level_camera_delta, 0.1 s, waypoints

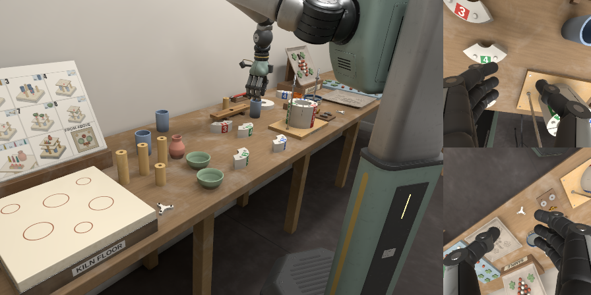R 707 185 1498, 0 100 0, -95 0 -30, 49, tips 0 -35 144, 23 33 146, 0 33 146, -23 33 146. L 175 374 1308, 2 100 2, 56 -3 83, 54, tips 0 37 145, 23 -35 146, 0 -35 146, -23 -35 146. Base. Camera 536, 2 44 90, 100 -5 0

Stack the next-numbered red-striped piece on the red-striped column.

R500500500500500500501t500500501i500500500m500500500r500500500 L479510494500486501501t500501500i500500500m500500500r500500500 B500500500
